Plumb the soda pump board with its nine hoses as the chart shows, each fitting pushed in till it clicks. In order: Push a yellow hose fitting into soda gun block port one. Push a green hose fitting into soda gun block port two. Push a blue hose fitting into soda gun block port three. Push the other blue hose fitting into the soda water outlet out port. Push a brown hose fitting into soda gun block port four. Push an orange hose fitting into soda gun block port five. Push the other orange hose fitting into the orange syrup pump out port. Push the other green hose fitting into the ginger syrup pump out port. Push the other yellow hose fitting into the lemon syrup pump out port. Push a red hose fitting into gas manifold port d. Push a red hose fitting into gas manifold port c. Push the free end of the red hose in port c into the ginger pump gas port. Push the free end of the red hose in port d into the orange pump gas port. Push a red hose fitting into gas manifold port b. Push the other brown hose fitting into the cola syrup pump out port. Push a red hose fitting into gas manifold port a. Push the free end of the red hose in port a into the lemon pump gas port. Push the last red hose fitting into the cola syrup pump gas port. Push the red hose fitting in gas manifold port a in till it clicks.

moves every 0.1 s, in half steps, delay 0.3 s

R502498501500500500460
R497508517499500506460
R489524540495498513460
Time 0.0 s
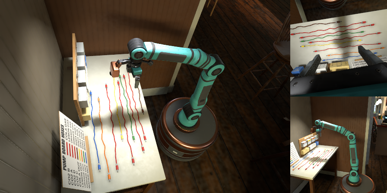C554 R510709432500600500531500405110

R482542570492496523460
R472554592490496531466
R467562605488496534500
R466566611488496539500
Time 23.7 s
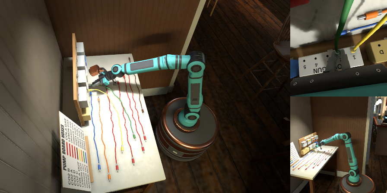C554 R435784475419556481523500403013

R479496493
R481494494502500501500
R487496495
R487496495501500503500
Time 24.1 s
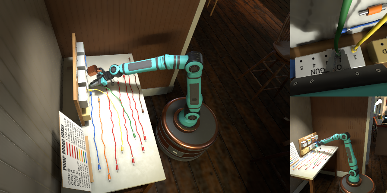C554 R432784475419556480523499403013

hold
hold
hold
R489494496499500502500
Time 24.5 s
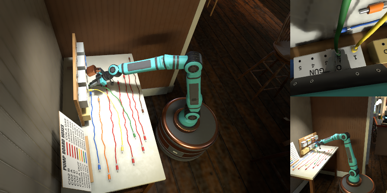C554 R431784475420557481523500403013

R488492498500500500500
hold
R488494498500500504500
R486496497500500509500
R486498497499502511500
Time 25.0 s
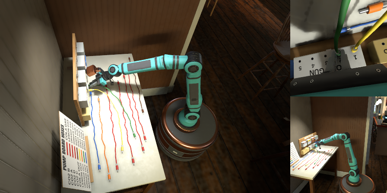C554 R431784475421558481523499403013

R486500497
R486500497498502508500
R487498495500500504500
R487496495502500501500
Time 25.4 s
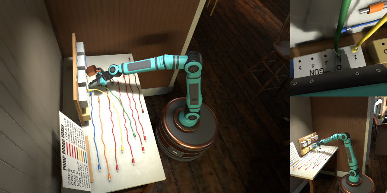C554 R431784475419556481523500403013

hold
hold
R488496498
hold
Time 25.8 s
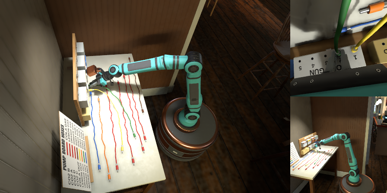C554 R431784474420556481523500403013

hold
R495496497
R499496497498500503514
R501496498
R505494498499500502514
R526480503
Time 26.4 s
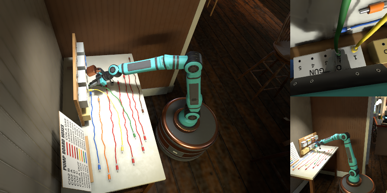C554 R431784474420556481523500403013

R546464507
R568444513501492498500
R585432508502482497500
R585430479504474493500
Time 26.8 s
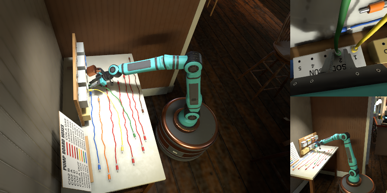C554 R433783475419556480523500403028

R578442438503468490500
R556464399504466489500
R539482375504466489500
R527494364506466490500
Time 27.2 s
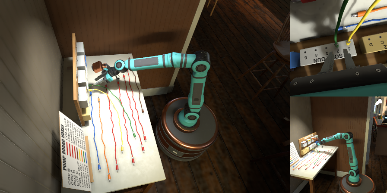C554 R446772474423557473533500406028

R523500360506466490500
R520500360506466490500
R520502360506466490500
R519502359505466491500
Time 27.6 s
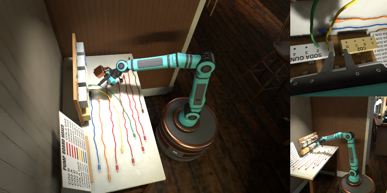C554 R452770454433563461551501414028

R519502359507466492500
R519502362507466492500
R519502362507466492500
R519502362507466492500
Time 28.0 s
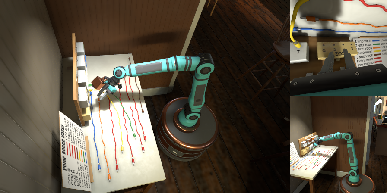C554 R455770431445568452566500425028

R520502360508466493500
R519502362508466493500
R519502362508466493500
R518502364508466493500
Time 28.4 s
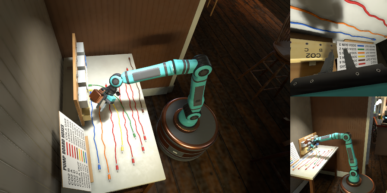C554 R458771408458573446579500439028

R520504365510466494500
R520508365509468496500
R520514365509468496500
R518522368509468496500
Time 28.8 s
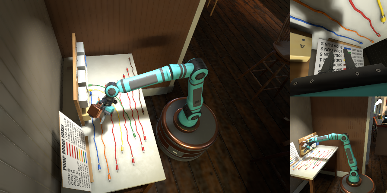C554 R461771385472578443590500456028

R519530371509466496500
R519540375508466498500
R519546380508466498500
R517550386510468499500
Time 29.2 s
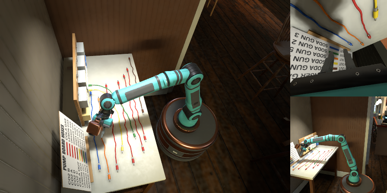C554 R464774362485582444596500474028

R516550392510470499500
R514542409507476499500
R510532432504484500500
R506518460
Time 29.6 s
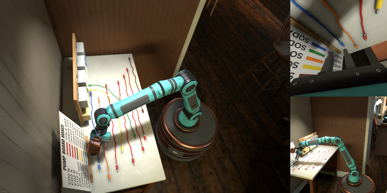C554 R467783342496585448600500493028

hold
hold
hold
hold
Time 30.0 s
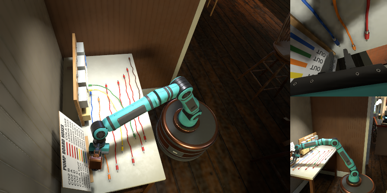C554 R468789330501587450600500502028

hold
hold
R501496507
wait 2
R501496503
hold
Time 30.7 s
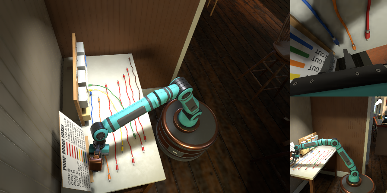C554 R468789330501587450600500502028

hold
R500508500487500499503
R499518497475502500500
R497526498466502499500
R497528496463504500500
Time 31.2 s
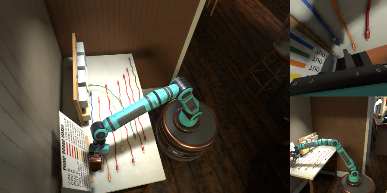C554 R468789330501586449600500502031

R497528498462504499500
R497528496462504499500
R497528496463504500500
R497526496465504501500
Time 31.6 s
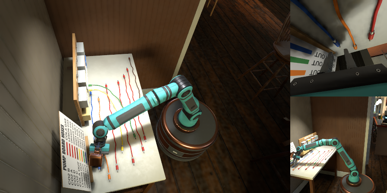C554 R467794329500574432600500501031

R498524499475504500500
R500522500
R502516501496500500500
R502508501499500502469
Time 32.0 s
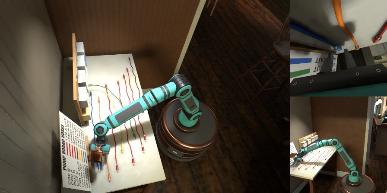C554 R467799328499559419600500498031

hold
R502498501
hold
R502494501
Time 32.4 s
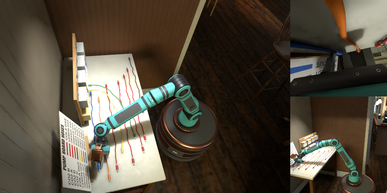C554 R467801328498557418600500498013

R501474503
R503448504500502500500
R501408510500508500500
R501386514500512500500
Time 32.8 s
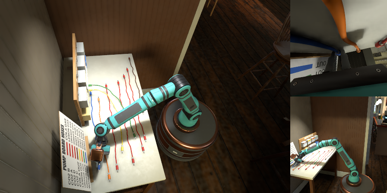C554 R467801328498557418600500498013

R500408512
R501448507
R499484502
hold
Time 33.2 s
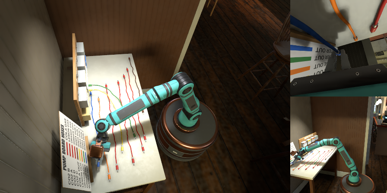C554 R467785330494557418600500493013

hold
hold
hold
R502442513498508499500
R501388523496516500500
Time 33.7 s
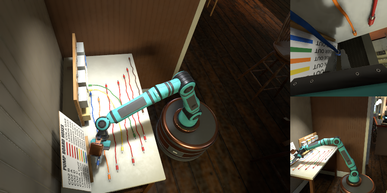C554 R467783330494557418600500492013

R500342532492520502500
R499332534489522503500
R498330533482522504500
R499330534476522505500
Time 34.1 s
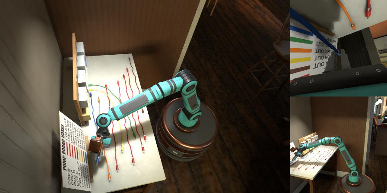C554 R467769333488555418599500486013

R499328534470522509500
R499326534466522511500
R499326534464522512500
R498324536463522514500
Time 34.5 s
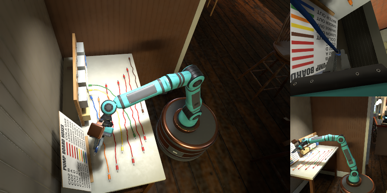C554 R466741338476545414596500473013

R498324536463522516500
R498324536463522516500
R498326536465522517500
R499326538468522517500
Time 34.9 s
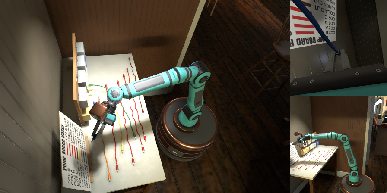C554 R466707345461521410592500460013

R501326539472522517500
R502328542476522514500
R502330547482522513500
R500340557485522510500
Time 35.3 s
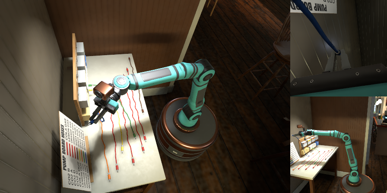C554 R465682350450503413587500450013

R491378582492522507500
R483426609496520503500
R478494630501520498500
R480548635505518496500
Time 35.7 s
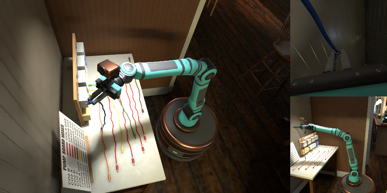C554 R465656359440493421580500440013

R485592629509518491500
R489616622515518485500
R494626618520518481500
R496632614522518478500
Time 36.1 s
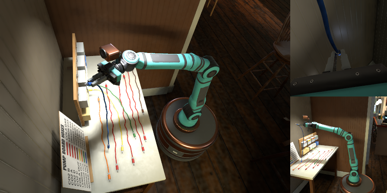C554 R461662384430496428572500430013

R499634614523516476500
R500634612522516473500
R500634612523518471500
R500634612524518470500
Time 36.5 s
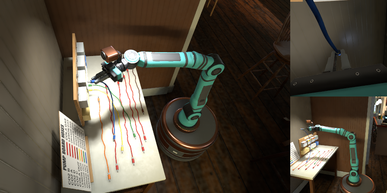C554 R460682401425511435566500424013

R500634612524518470500
R500634615522518469500
R500632615520518472500
R500632615517518473500
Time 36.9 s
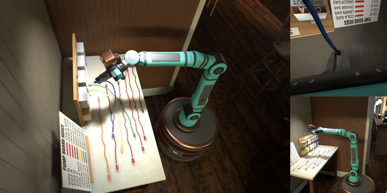C554 R460705420422531445558499418013

R501630613515518476500
R501630613513518477500
R501628613510516483500
R500628612507516488500
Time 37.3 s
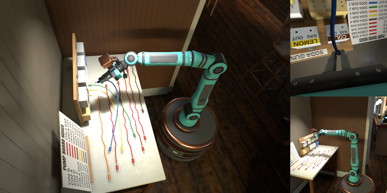C554 R459728440424548457549499413013

R498626611505518491500
R493624611503518495500
R482620611501518498500
R467618612503518499500
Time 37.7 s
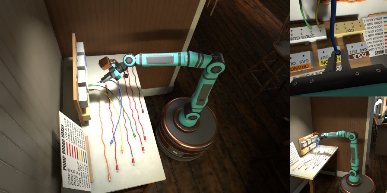C554 R459750459424556466540499409013

R447610608502518501500
R430602598503516499500
R418584573500514500500
R417564546500512500500
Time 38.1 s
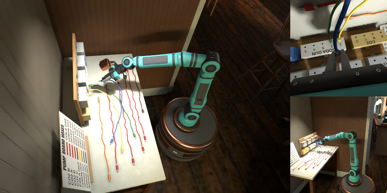C554 R454770478422557474531499405013

R431538517
R448520499502506501500
R472506493
R489500496
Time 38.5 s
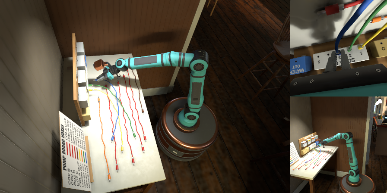C554 R440783488420557480524499403013

hold
hold
hold
hold
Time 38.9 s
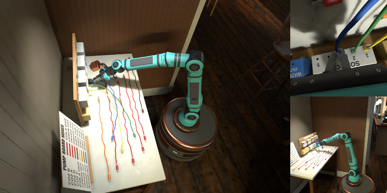C554 R436785487420557481522500403013

hold
R502496497
R503496495
hold
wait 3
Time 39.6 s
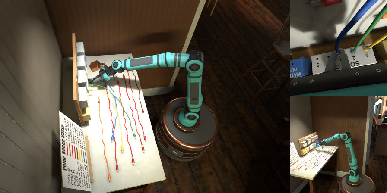C554 R436785487420557481522500403013

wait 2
R496496500
R488496498501498498500
R480496496
R478496495
R477496492
R477496492
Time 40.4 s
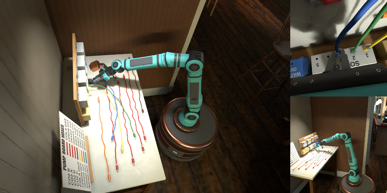C554 R435785487420558481523500403013

R474498490
R473498492
R479496493
R479494493500500500500
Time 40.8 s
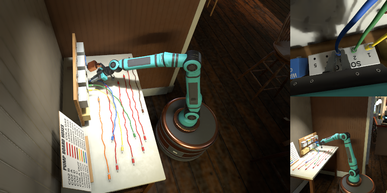C554 R431784486421558481523500403013

R482496495
R490498497501502498500
hold
hold
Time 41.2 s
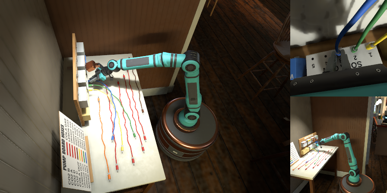C554 R429784485421558481523500403014

hold
hold
hold
hold
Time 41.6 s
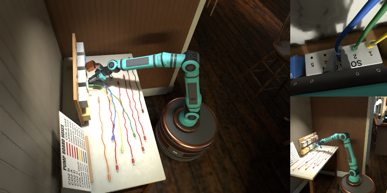C554 R428783485419556481523500403014

R499504497
R503504499501500494513
R504504500
R509500500500500496506
